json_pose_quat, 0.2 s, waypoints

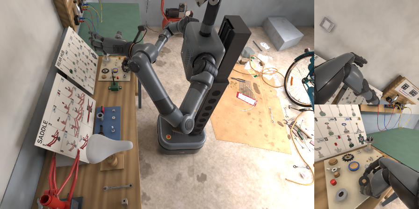R 514 -174 824, 37 39 -84, 61 -79 -10, 16, tips 16 24 123, 25 69 125, 6 44 70, -13 40 61. L 548 169 1321, 39 -91 -16, -92 -38 -8, 96, tips 17 13 122, 29 -106 123, 6 -107 125, -18 -107 121. Base. Camera 404 876 1754, -9 -60 -79, -100 6 7
{"right": {"position": [0.514, -0.174, 0.824], "rotation": [0.133, -0.914, -0.296, -0.245], "gripper": 0.016, "thumb": [0.016, 0.024, 0.123], "index": [0.025, 0.069, 0.125], "middle": [0.006, 0.044, 0.070], "ring": [-0.013, 0.040, 0.061]}, "left": {"position": [0.548, 0.169, 1.321], "rotation": [0.335, 0.617, -0.445, 0.556], "gripper": 0.096, "thumb": [0.017, 0.013, 0.122], "index": [0.029, -0.106, 0.123], "middle": [0.006, -0.107, 0.125], "ring": [-0.018, -0.107, 0.121]}, "base": [0.000, 0.000, 0.000]}

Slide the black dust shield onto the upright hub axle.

{"right": {"position": [0.514, -0.174, 0.832], "gripper": 0.001, "thumb": [0.017, 0.032, 0.122], "index": [0.024, 0.062, 0.123], "middle": [0.006, 0.044, 0.068], "ring": [-0.013, 0.040, 0.059]}}
